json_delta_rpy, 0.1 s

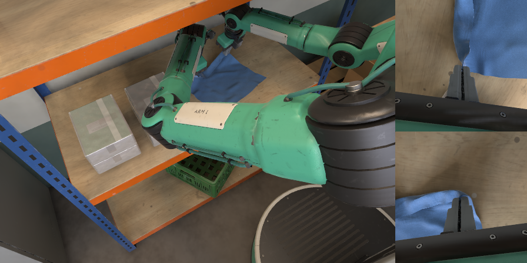R 790 -35 657, 34 -1 -94, 20 -98 8, 2. L 738 155 675, 26 -1 -97, -96 -11 -26, 1. Camera 5 480 1412, 54 -23 -81, -49 -87 -7

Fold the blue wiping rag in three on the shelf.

{"right": {"grip": 0.00}, "left": {"position": {"x": -9.3, "y": -9.4, "z": -2.4}, "rotation": {"roll": -0.4, "pitch": 0.8, "yaw": 0.5}, "grip": 0.00}}
